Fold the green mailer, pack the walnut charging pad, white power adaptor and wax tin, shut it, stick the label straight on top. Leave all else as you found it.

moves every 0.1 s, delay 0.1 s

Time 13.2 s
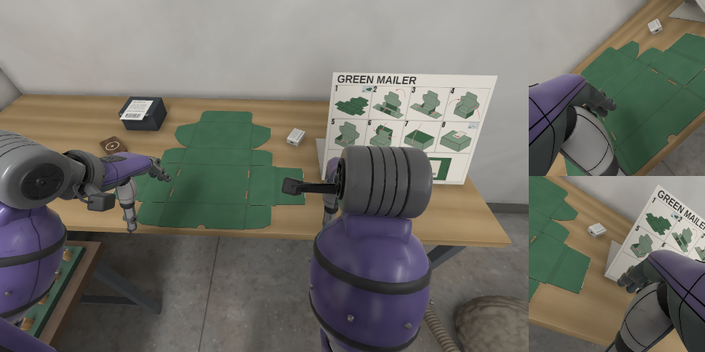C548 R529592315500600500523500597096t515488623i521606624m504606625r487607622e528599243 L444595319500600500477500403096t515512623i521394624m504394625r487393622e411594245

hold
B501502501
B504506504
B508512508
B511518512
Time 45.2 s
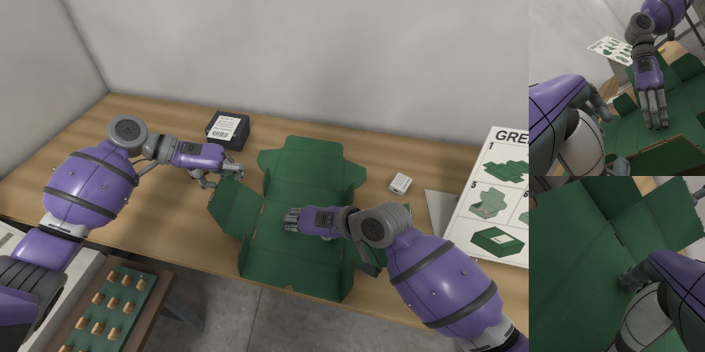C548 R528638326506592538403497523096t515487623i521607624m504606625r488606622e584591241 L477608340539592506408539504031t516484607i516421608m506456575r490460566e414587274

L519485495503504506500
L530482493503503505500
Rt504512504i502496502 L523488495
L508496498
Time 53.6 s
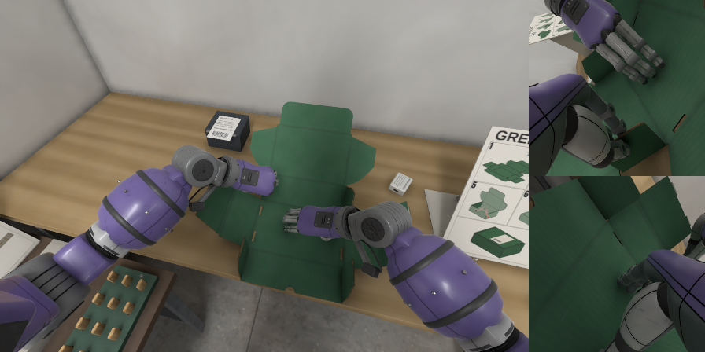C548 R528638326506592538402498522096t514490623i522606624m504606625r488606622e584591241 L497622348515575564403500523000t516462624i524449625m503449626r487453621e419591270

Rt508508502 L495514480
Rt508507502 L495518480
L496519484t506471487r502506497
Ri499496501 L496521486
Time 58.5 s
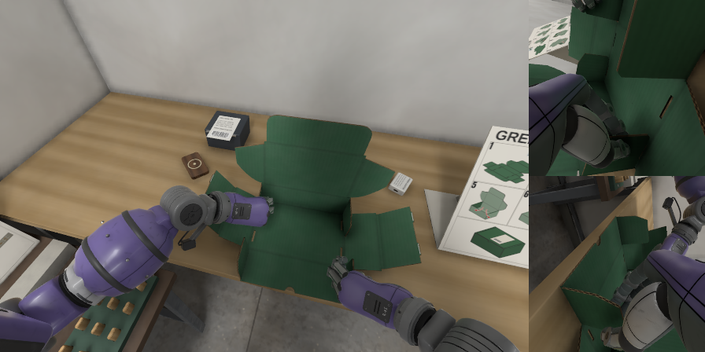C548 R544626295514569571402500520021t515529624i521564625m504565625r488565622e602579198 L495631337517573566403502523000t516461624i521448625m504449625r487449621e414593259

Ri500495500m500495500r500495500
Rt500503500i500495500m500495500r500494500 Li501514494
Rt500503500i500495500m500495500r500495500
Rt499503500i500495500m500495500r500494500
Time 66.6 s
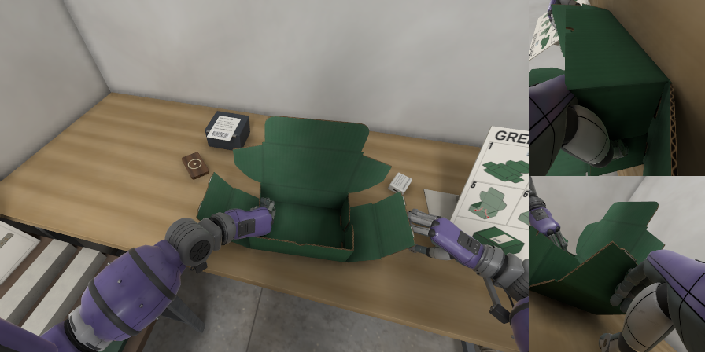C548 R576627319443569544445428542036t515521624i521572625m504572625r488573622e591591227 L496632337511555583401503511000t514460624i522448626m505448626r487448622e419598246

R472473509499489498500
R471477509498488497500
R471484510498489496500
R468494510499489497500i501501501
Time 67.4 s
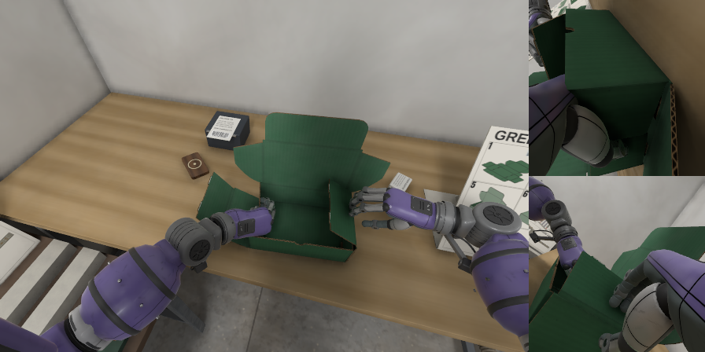C548 R551619325440576525426436521035t515521624i521570625m504572625r488573622e589589241 L496632337511554583401503511000t514460624i522448626m505448626r487448622e419598246

R487505503502493486500i500504500
R492504502502496484500i500502500
R495505502502498483500e511493499
R496505501501499482500
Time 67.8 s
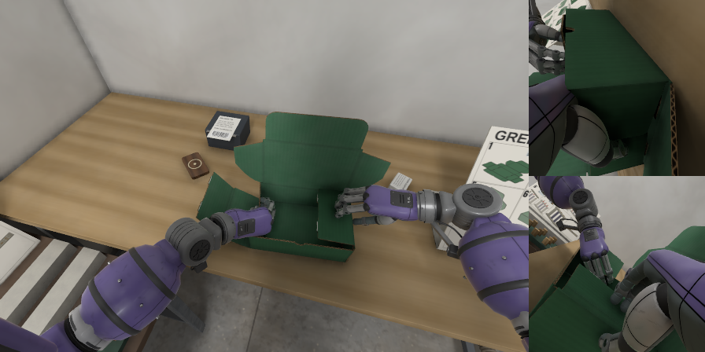C548 R547620325457587524413453513037t515521624i521574625m504572625r488573622e591586242 L496632337511554583401503511000t514460624i522448626m505448626r487448622e419598246

R496505501502500481500i500499500
R496506502503500482500
R498508502504501483500i500498500
R498510502507502484500
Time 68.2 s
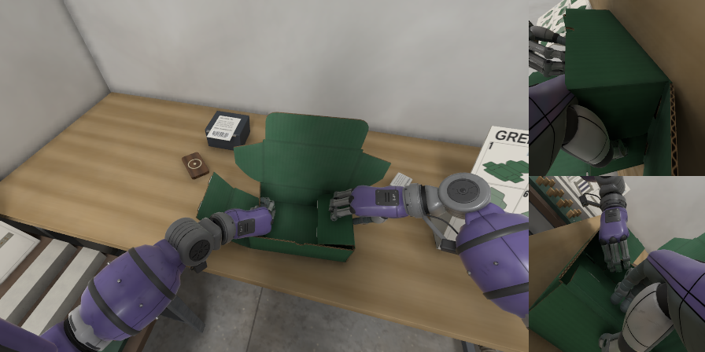C548 R546622326481594528403477511037t515521624i521574626m504572625r488573622e594584242 L496631337511554583401503511000t514460624i522448626m505448626r487448622e419598246

R499511502510502485500
R499511502511502486500i500497500
R499512503512502488500
R500514504514502491500
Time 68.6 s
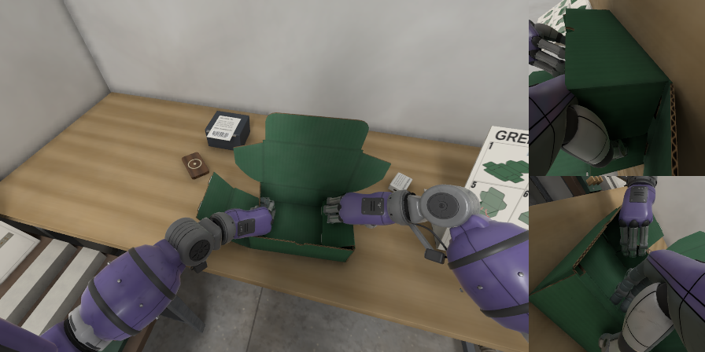C548 R546626327501590544401495512036t515521624i521573626m504572625r488573622e595585237 L496631337511554583401503511000t514460624i522448626m505448626r487448622e419598246

R501515504516502494500
R501515504516502495500i500498500
R501515504516501495500
R501510503510500497500
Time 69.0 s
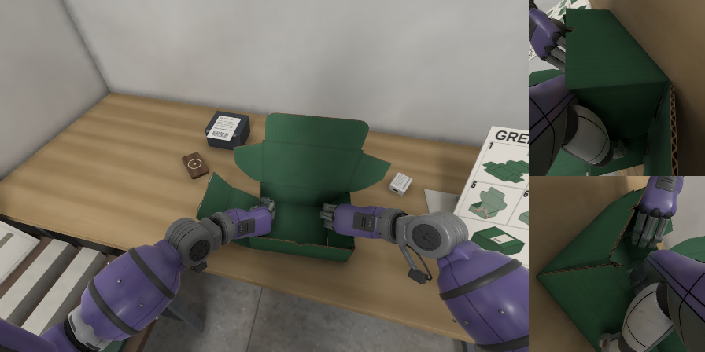C548 R546631329508576564401499514036t515521624i521573626m504572625r488573622e593589229 L496631337511554583401503511000t514460624i522448626m505448626r487448622e419598246

R501504501503500499500i500498499
hold
hold
R502501501t500502500i500499500m500497500r500497500
R503501501t500504500i500501500m500495500r500495500
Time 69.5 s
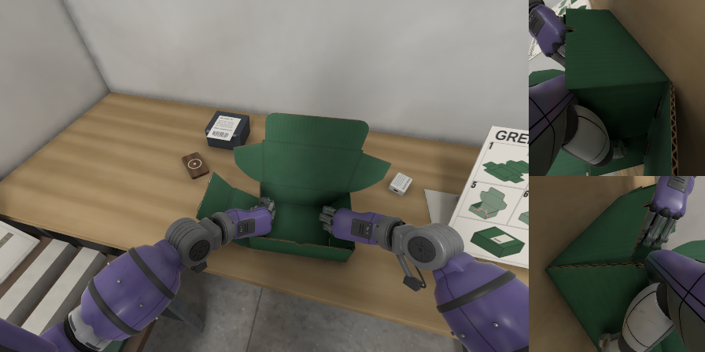C548 R547632329509574566401500514036t515521624i521573625m504572625r488573622e593589228 L496631337511554583401503511000t514460624i522448626m505448626r487448622e419598246

R503501501m500495500r500495500
R503501501t500503500m500495500r500495500
R504500502t500503501i500500501m500501500r500495500
R504500502i500500501m500501499r500495500
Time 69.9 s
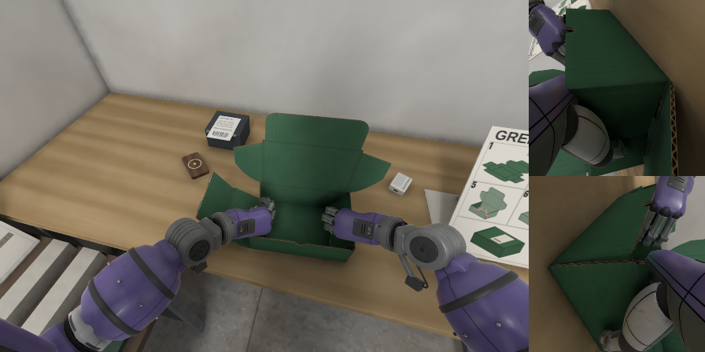C548 R548632329509575566401500514031t515525624i521575625m504569626r488566622e594589228 L496631337511554583401503511000t514460624i522448626m505448626r487448622e419598246

R504501501t500504500i500500499m500500499r500495500
R503501501t500505500i500499500r499500500
R503501501t500505500i500499500m500499500r500500499
R504501501t500504500
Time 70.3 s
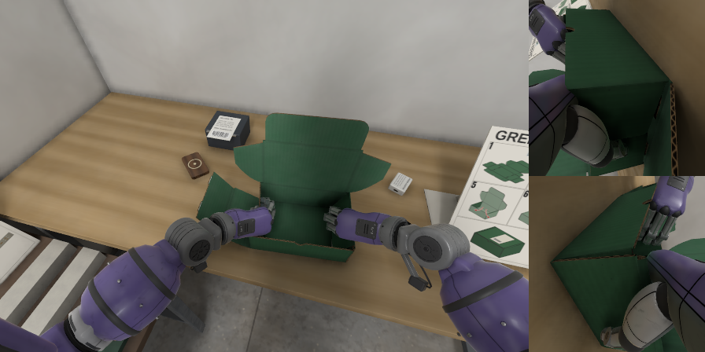C548 R549632329509574566401500513028t515530625i521576626m504571625r487565622e594588228 L496631337511554583401503511000t514460624i522448626m505448626r487448622e419598246

Rt500505500m500499500
Rt500505500r500499500
Rt500504500
Rt500500499i500497499r500500499
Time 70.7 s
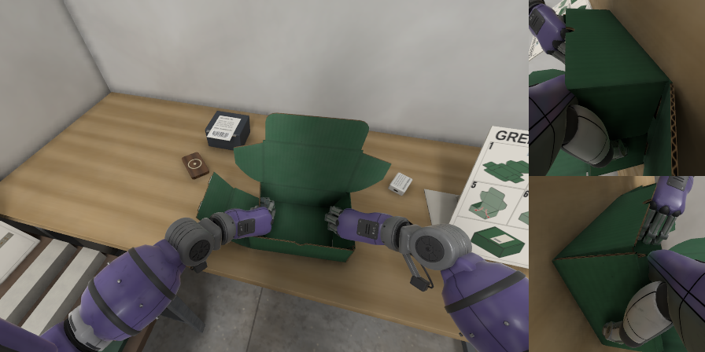C548 R550632329509574566401500513024t515535625i521576626m504572626r487566622e595588228 L496631337511554583401503511000t514460624i522448626m505448626r487448622e420598246

Rt501512495i500489498m500494498
Rt503526489i499482496m500490497r500498499
Rt504534483i499477494m501487496r500494498
hold
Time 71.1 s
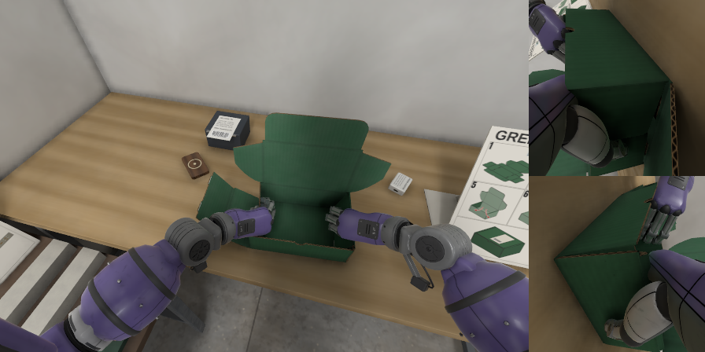C548 R550632329509575566401500514015t515540623i521571625m504569625r487566621e595588228 L496631337511554583401503511000t514460624i522448626m505448626r487448622e419598246

Rm500489496r501494498
hold
hold
R498502501t506529484 Lt502486495i498509497m500505498r501502499
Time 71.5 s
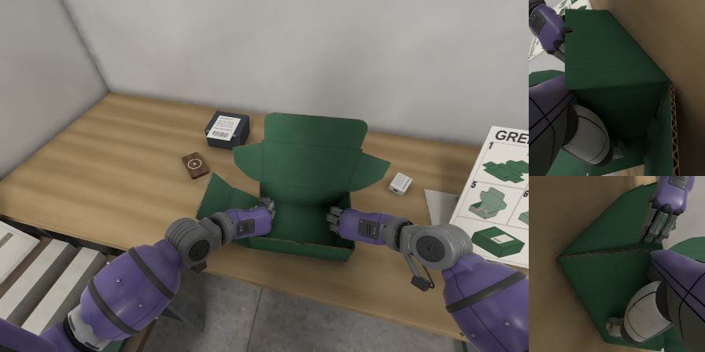C548 R550632329509575566401500514013t514541623i521570625m504568625r488565621e595588228 L496631337511554583401503511000t514460624i522448626m505448626r487448622e419598246

R497505501 L499512502t500499500i500501500m500501500r500500501
R497507501 L499511502t500501500i500499500m500499500r500499500
R496508501 L498510502t501501500i501499500m500498500r500498500
R496508501 L498508502t501501499i500498499m500498499r500497499
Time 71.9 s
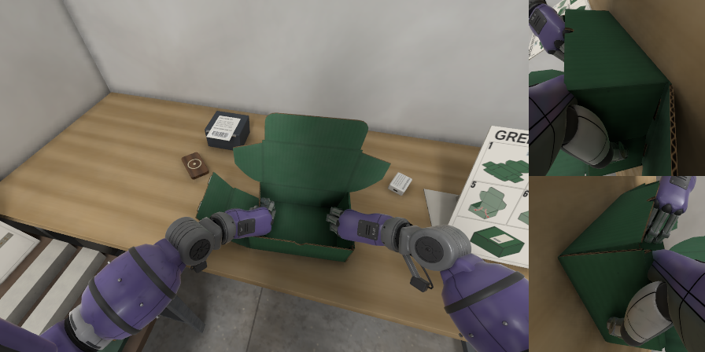C548 R550633329509574566401500514010t513542622i521568624m504566624r488564620e594588228 L496632337511556582401502511001t513462624i522446626m505446627r487446622e419598246

L498505502t501502499i500497499m500497499r500497500
L498495500502502501500t501508499i500490499m500491499r500491500
R496507500 L497484499501503501500t502516500i500486500m500487500r500491500
Rt509527486i500487496r500494499 L495476500495503499500t501516501i499485500m499486500r500488500e490494508
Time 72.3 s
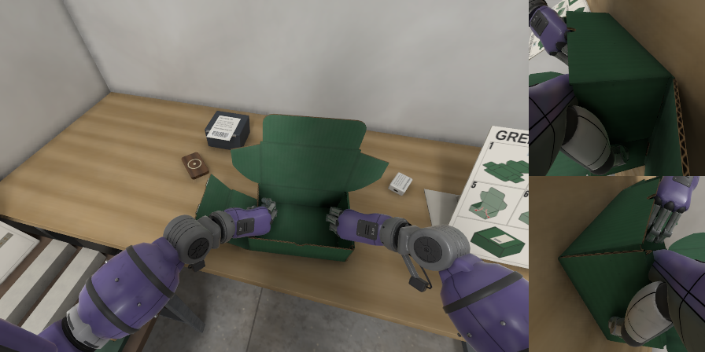C548 R550633329510575566401500514008t512543621i521566624m504566624r488565620e594588227 L495628336511556582401501513019t515471623i522437625m505437625r487438622e418597246

L494475502487502497500t500509501i499491500m499490500r500490500
L494475504483501497500t500502500r500492500
R498507499500500500500 L493475504482501497500t500499500
L489478503483501495500
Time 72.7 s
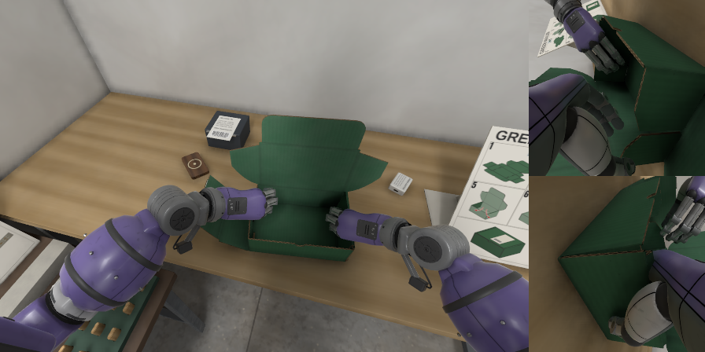C548 R550633329510574566401500514008t513543621i521566624m504566624r487565621e594588227 L493618336516572567401508514036t515479624i521428625m504428625r487427622e414594255

Rt510526487 L484479503483500494500
L477482503484499492500
L473486502485498491500
L469488501485497490500e484489497
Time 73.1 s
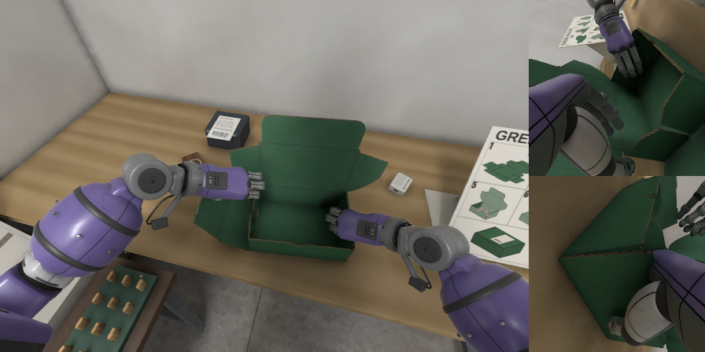C548 R550633329510574566401500514008t513543622i521566624m504566624r487565621e594588228 L484610336524584549403523509036t515479624i521428625m504427625r487427622e406587260

L467489502485497489500
L467489502486497489500
Rt511526487 L467489501486497489500
Ri499487496 L467489501486497489500
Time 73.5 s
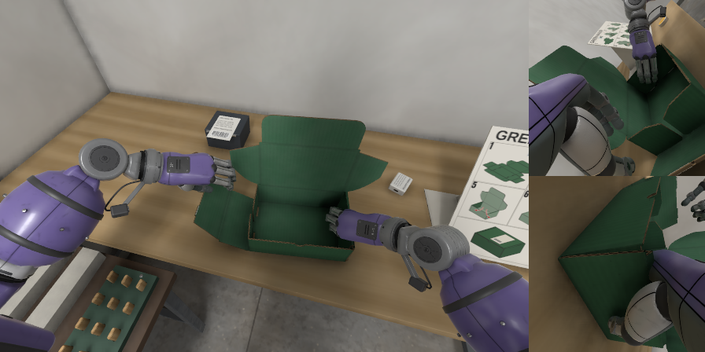C548 R550633329510574566401500514008t513543622i521566624m504566624r487565621e594588228 L469605336537587532408540498036t515479624i521428625m504427625r487427622e400583257

L468491501487497489500
L469497501489496487500
L471505502491495487500
L473515503494494486500
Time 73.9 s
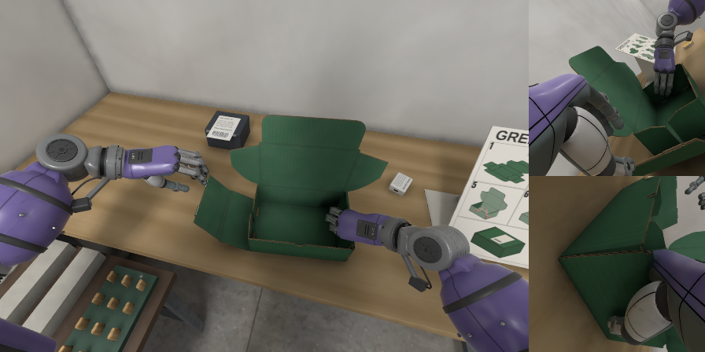C548 R550633329510574566401500514008t513543622i521566624m504566624r487565621e594588228 L456603335552583520418555485036t515479624i521428625m504427625r487427622e399583254

L477523503497493486500
L483531503499493486500
L488538503500493487500
Rt512526487 L496545502502494489500
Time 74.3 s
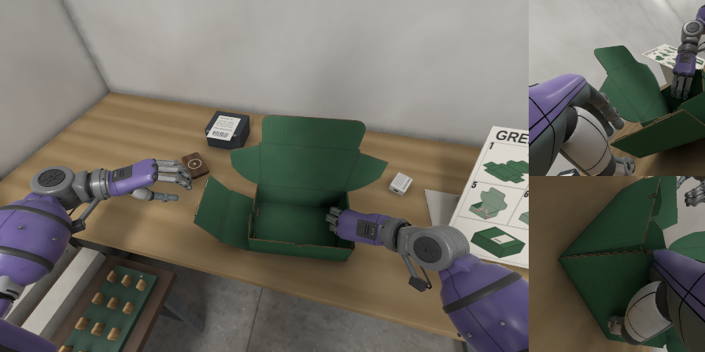C548 R550633329510574566401500514008t513543622i521566624m504566624r487565621e594588228 L449615336567570524434571477036t515479624i521428625m504427625r487427622e406590251

L502545502502496492500
Rr500494498 L503530501501498496500
L501510501
Rt511526486
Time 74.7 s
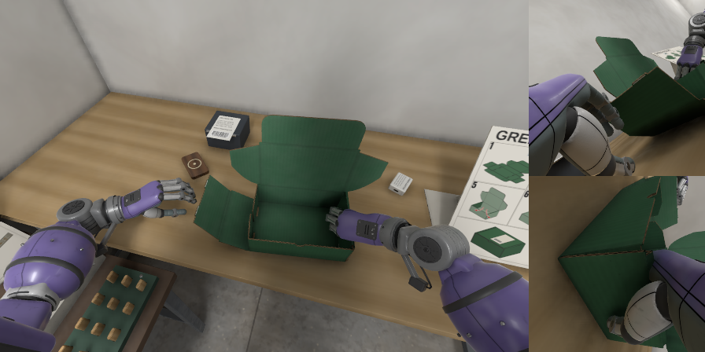C548 R550633329510574566401500514008t514543622i521566624m504566624r487564621e594588227 L449627337571564529441577476036t515479624i521428625m504427625r487427622e414594253

Rr501494498
L500500501500500500500
Rr501493498
L507502497500499500500
L521506491500498500500
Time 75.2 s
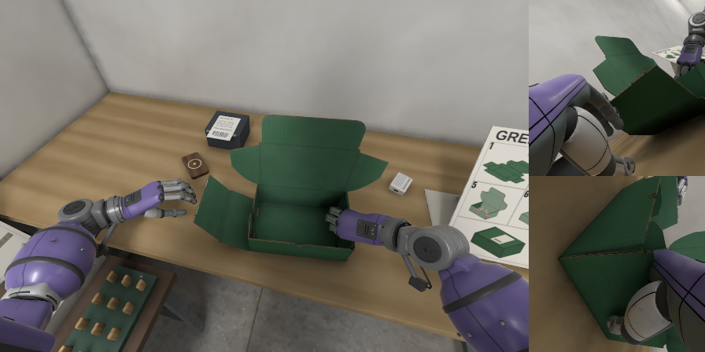C548 R550633329510574566401500514007t514543622i521566624m504566624r488564621e594588228 L450627337571564529441577476036t515479624i521428625m504427625r487427622e414595252

Rt512526486 L531505488499498501500
L533498490499500502500e505504483
L533489493499503503500
L531481497499506504500
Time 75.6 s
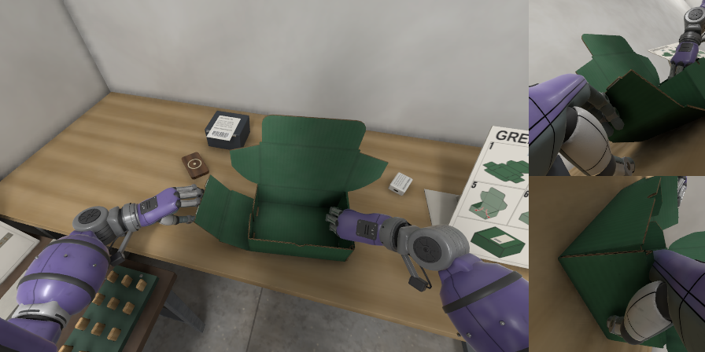C548 R550633329510574566401500514007t515543622i521566624m504565624r488564621e594588228 L463628333569566529439575474036t515479624i521428625m504427625r487427622e417597245

L531477499498508505500
Rt511525486 L531477500498509506500
L532483500499510505500
L533492500501511504500
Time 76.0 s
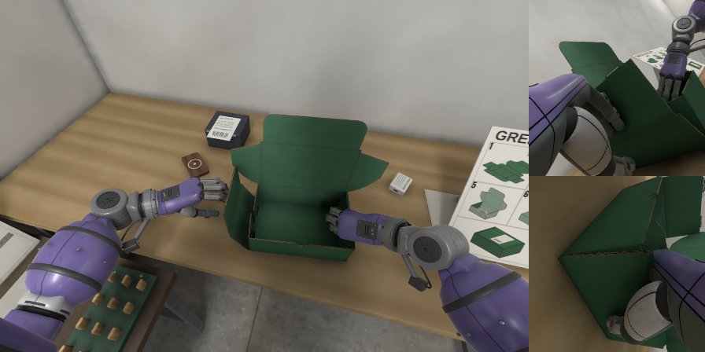C548 R550633329510574566401500514007t515543622i521565624m504565624r488564621e594588228 L476619332566572519430569481035t515479624i521429625m504427625r487427622e415595251

Rr500494498 L532501500502511504500i500498501
Rt511525487 L531507500503511504500
L526509500504511506500
L520506499505510509500i501496501
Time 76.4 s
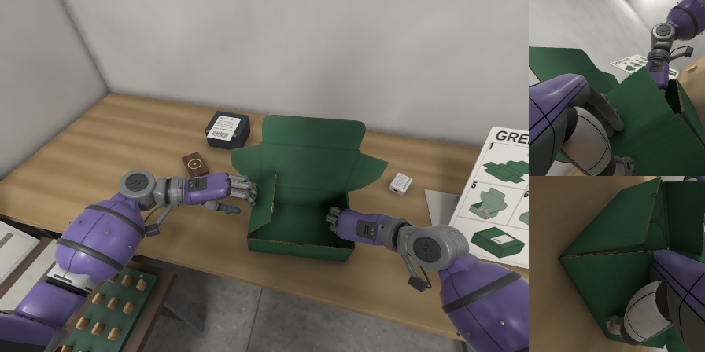C548 R550633329510574566401501514007t515543622i521565624m504565624r487564621e594588228 L490619332564576511424565495035t515479624i521431625m504427625r487427622e420596260

L513505499506507513500i501497501
L508504500506504516500
L505504500506502518500
L504504500506501517500i500500499
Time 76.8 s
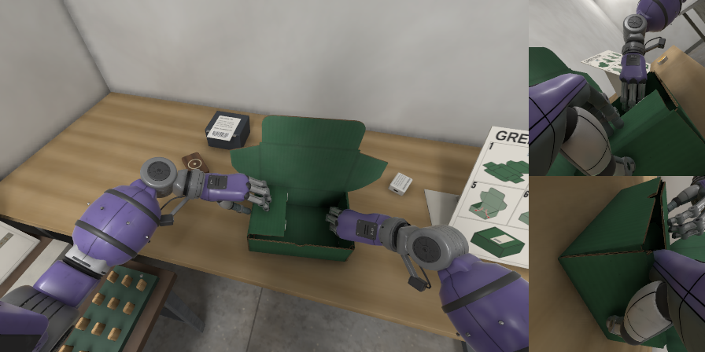C548 R550633329510574566401501514007t515543622i521565624m504565624r487564621e594588228 L494621331549586512413548507037t515479624i521426626m504427625r487427622e418593265

L504504499507501517500i500501499
L504505500508500516500
L504506500510499515500
L503509501513498513500i500502500
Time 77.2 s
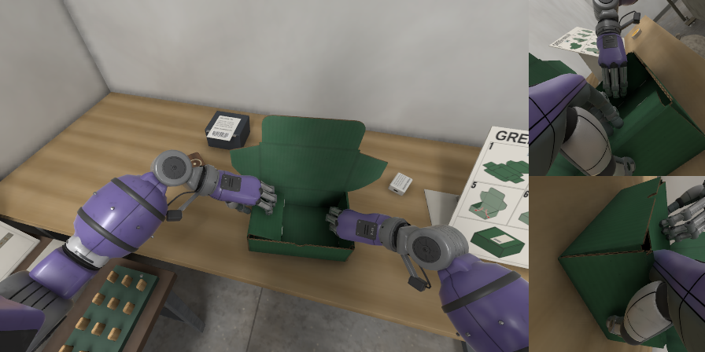C548 R550633329510574566401501514007t515543622i521565624m504565624r487564621e594588228 L495623331526594522404524512037t515479624i521426625m504427625r487427622e417591268

L502510501514498511500
L502510501514498510500
L502512502516498508500
L502514503517498504500i500502500
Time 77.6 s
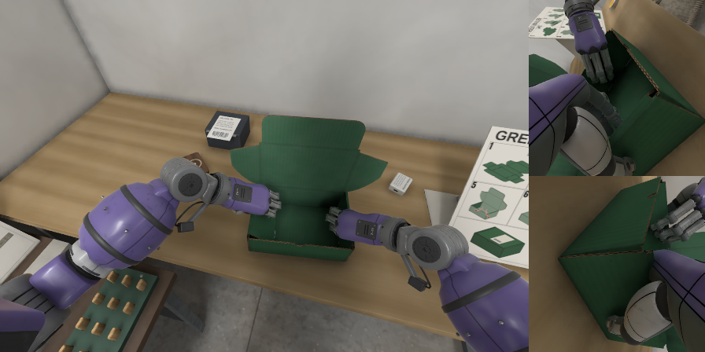C548 R550633329510574566401501514007t515543622i521565624m504565624r487564621e594588228 L495626332510590542401506512036t515479624i521427625m504427625r487427622e417593264

L501514504518499501500
L501514504518499500500
L500511503514499500500
L500506501507499500500
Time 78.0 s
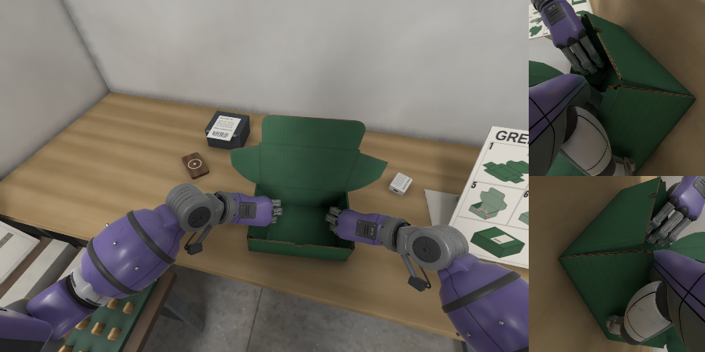C548 R550633329510574566401501514007t515543622i521565624m504565624r487564621e594588228 L496632335507577564401501510036t515479624i521428625m504427625r487427622e417595256

Rt512525487r501493497
hold
Li499501500
L499501501t500495500i499500500m500505500r500505500
Rt511525487 L498501501i500500501
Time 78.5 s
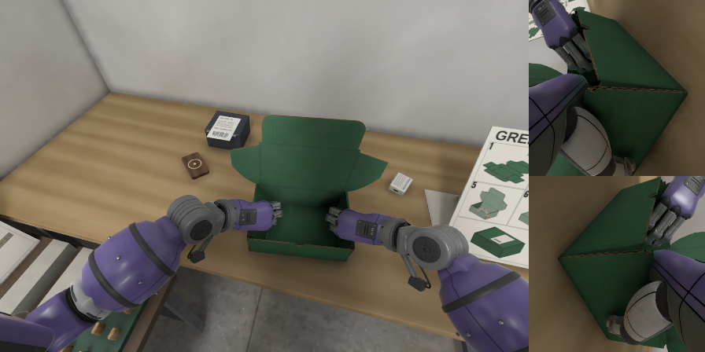C548 R550633329510574566401501514007t516543622i521565624m504565624r488564620e594588228 L496632335507574567400500510035t515477624i520427625m504429625r487428622e417595255

L497500501i501500500m500505500r500505500
L497500501t500496500m500505500r500505500
L497500501t500496500m500500499r500505500
L497500501t500496500i500501500m500500499r500505500
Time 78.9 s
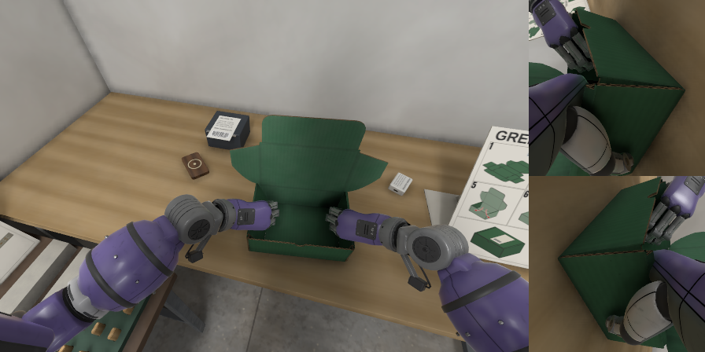C548 R550633329510574566401501514007t516543622i521565624m504565624r488564620e594588228 L494632335507574566400500510028t515472624i521427626m504432626r487435622e416595255

L497500501500501500500t500496500r500505500
L497500501t500496500m500501500r500501500
L497500501t500496500
L496500502t500496500
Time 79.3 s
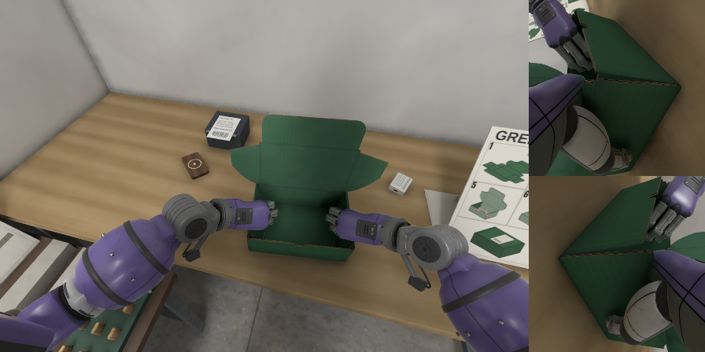C548 R550633329510574566401501514007t516543622i521565624m504565624r488563620e594588228 L493632335507574567401500511024t515468624i521426626m504430626r487436622e414594256

Rt510524488 Lt500496500m500501500
Lt500496500
Rt510526487i499487496m500491497 Lt500495498i499505499m500503499r501500499
Lt502483493i499513497m500507497
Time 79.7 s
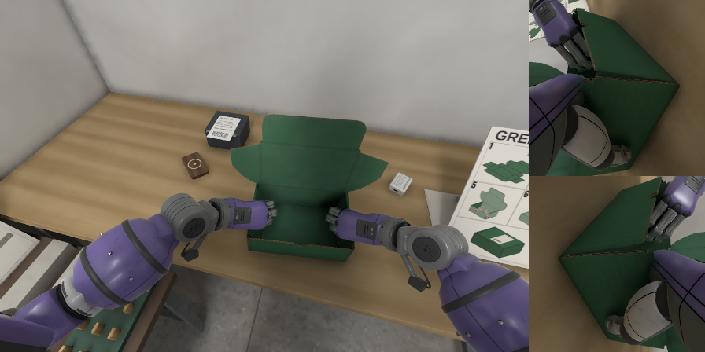C548 R550633329510574566401501514007t516543622i521564624m504564624r488563620e594588228 L493632335508574566401500511022t515465625i521426626m504430626r487434622e414594256

Lt503472487i499520495m501511496r501502499
Rt510527487m501492497 Lt504470485i499521494m501512496r500507498
Lt505471485
Lt504479491i500512497m500507498r500505498
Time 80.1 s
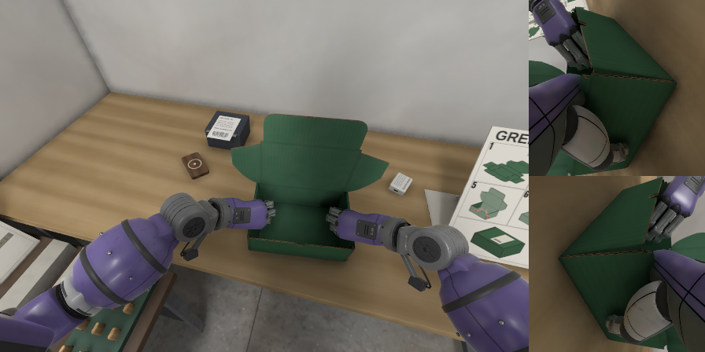C548 R550633329510574566401500514006t516543623i520564624m504564624r488563620e594588228 L492632335507575566401500510013t514461623i520432625m505433625r487436621e414594256

Lt504477489i500512496m500507497r500503499
Lt505473487i500514496m500508497
Lt506470484i499516495m500509496r501504499
hold
Lt506469484i499517494m500510496r501507498
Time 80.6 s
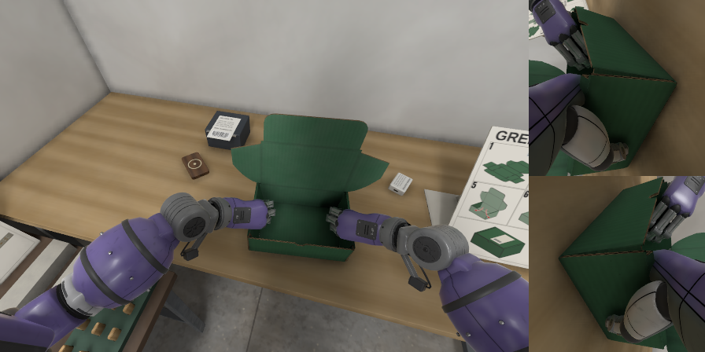C548 R550633329510574566401501514006t516543623i520564624m504564624r488563620e594588228 L492632335507575566401500510012t515460623i521432625m504434625r488436621e414594256

Lt506470484
hold
Li500516495r500506498
R498507499t509524488i500489496 L501501500t505472486i500514496m500508497
R498510499500498501500t509520491i500492497m500494497r500495498 L501504500t505476489i500511497m500507498r500505498
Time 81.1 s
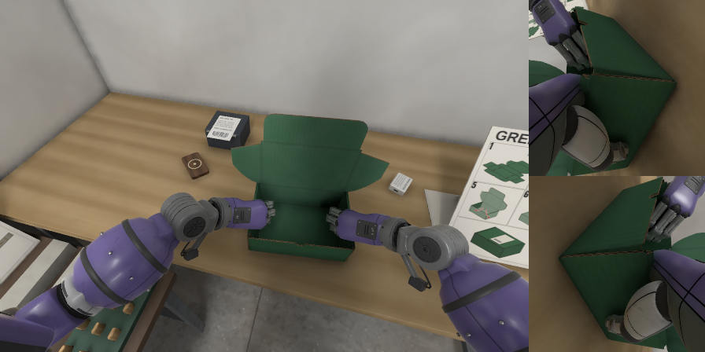C548 R550633329510574566401501514006t516543623i520564624m504564624r488563620e594588228 L492632335507575566401500510012t515460623i521433624m504434624r488437621e414594256

R498513499t508517493i500494498m500495498 L501508500t504479491i500509497m500506498r500504499
R498515499500498500500t502519491i500494498m500497499r500501501 L501510500t504482492i500508498m500505498
R499517499t501518492i500495499 L501512500500501500500t504483493i500507498r500503499
R500518499t502517493i500496499m500498500 L501515501t504484494i500506499m500504499
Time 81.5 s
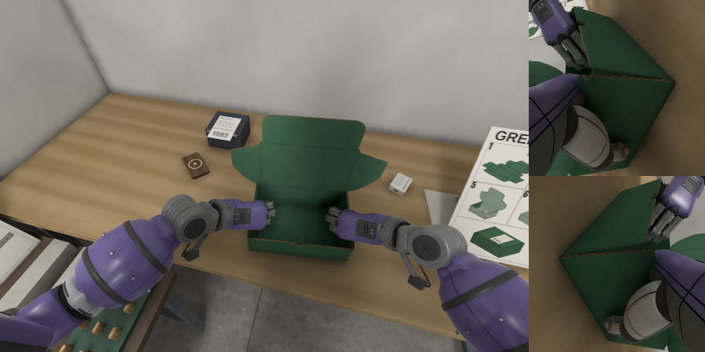C548 R550634330509575566401501513006t515542623i521563624m504563624r487563620e594588229 L493634336507574567401500510012t514461623i521433624m504435624r487437621e415594257

R500520499t503516494m500499500 L501517501t503484494i499506498m500503499r500501500
R500521499t503515494i500499499 L500519501i499505499
R500521499 L500520501t503485495
Rt504514495i500499500 L499522501m500501500r500499500
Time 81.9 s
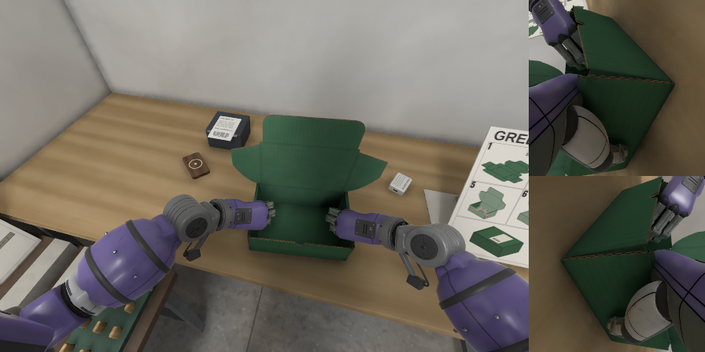C548 R550635330510576564401501515005t512542623i521562623m504562624r487564621e594589230 L493634337507575566400500510010t512462623i520437624m504437624r487438621e416594258

R500520500i500499500 L499522502
L499522502i500501500
hold
Rt505514495 Lr500501500
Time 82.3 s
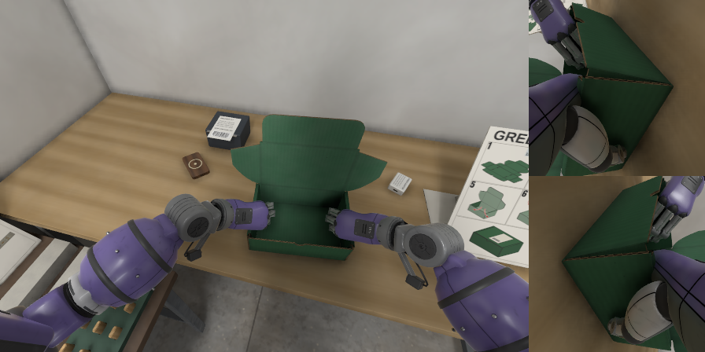C548 R550635330510576564401501515006t512541623i521562623m504563624r487564621e594589231 L493635336506576564400500508010t511463623i520438624m504438624r487437621e416595258

Lt506485495
hold
Lr500499500
R500519499t503510497m501500500 Lt504490497r500499500
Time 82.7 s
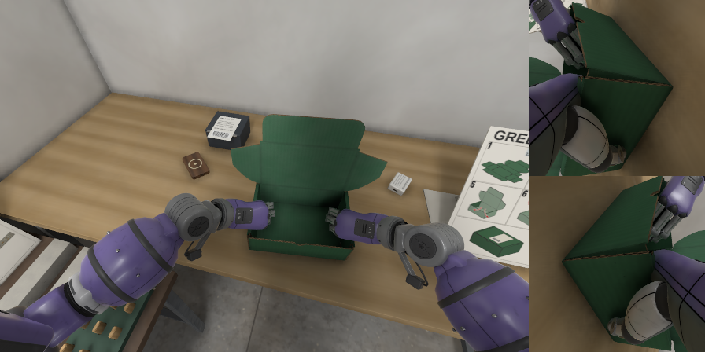C548 R550635330510577564401501515006t512541623i521562623m504563624r487564621e594589231 L493635336505577564400500508010t511462623i520438624m504438624r487438621e416595258

Rt501503499i500499500m501500500 L498521502t501497499i500501500r501500500
R501520499t500499500i500501500m500501500r500501500 Lt500501500i500499500m500499500r500501500
R501520499i500502500m499502500r500502500 L497522502t500501500i500498500m500498500r500499500
R502520499t501499499i500503500m499503500r500503500 Lt501501500i500497500m500497500r499497500
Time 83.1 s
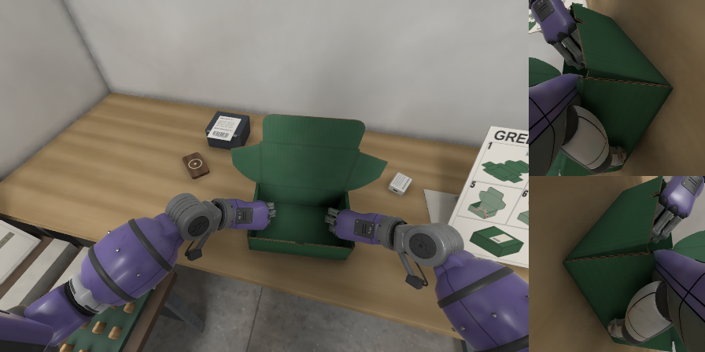C548 R550636330509577563401500514009t511538624i521562623m504563624r487564621e594589231 L493635336506577563400501509013t510465623i520438624m504437624r488438621e416594258

R502521499t501499499i500503500m500503500r500503500 L496523502t501501500r500497500
Rt501498499m500502500 Li500501500m500501500
R503522499t501499500i500500501m500499500r500499500 L495524502i500502500
Ri500498500m500498500r500498500 Li500503500
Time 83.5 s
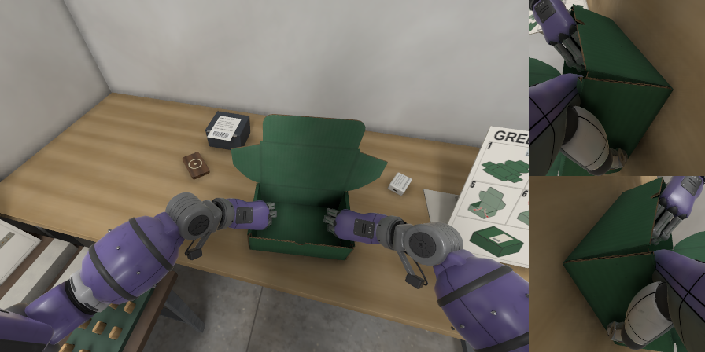C548 R549636330509578562401500514014t511536623i521565623m504566624r487568621e594589231 L494636336507578562400501509016t510467624i520436624m504436624r487435621e416594259

R503522499i500496500m500498500r500498500 L495525502t501499499
Rt501494501i500498501m500500501
Rt502492501i500501501m500501501r500501501 Lt500499500
Rt502493501i500503501
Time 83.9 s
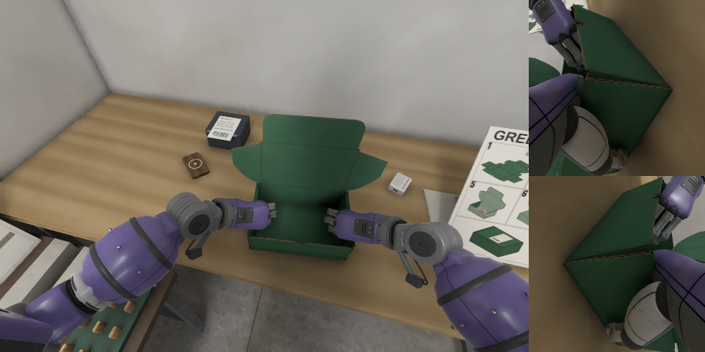C548 R549636330509578562401500514016t512533624i521563624m504565624r487565621e594589232 L494636336506578562400501509014t511466623i520438624m504437624r487435621e416594259

Rm500501501
Rt501498500
R502520499t501499500i500501500 L495521502t504502501i501500502m500502502r500504500
R502518500 L496514502
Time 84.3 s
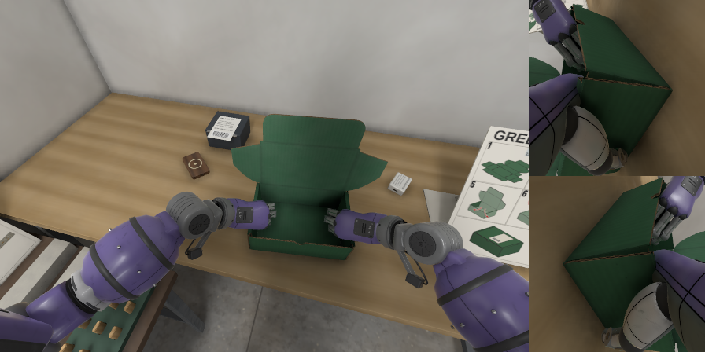C548 R549636330509578562401500514023t514528624i521565625m504566626r487567622e594589231 L493636336506578562400501509014t511467624i521438625m504437624r487435621e416594259

R501515500 L497508503i500502501m500503501r500504500
R501512500 L498502503i500506500m500505500r500504500
R501511500 L499499502t501501500i500503500m500506500r500504500
Lt501496499i500503499m500502499r500506500
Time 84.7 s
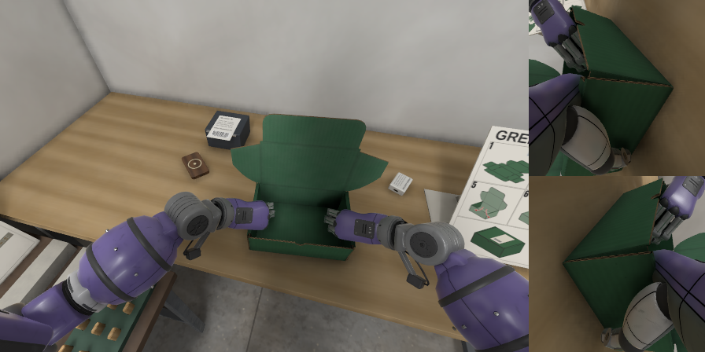C548 R549635329508577563401500513023t515528624i521566625m504566626r487567622e594588230 L493634335506576564401500510012t515468624i521441626m504441626r487441621e415594257

Lt501489497i500505497m500502498
Lt502484495i499508496m500503497r500502499
Lt501486495i499507497r501503499
Lt501486495
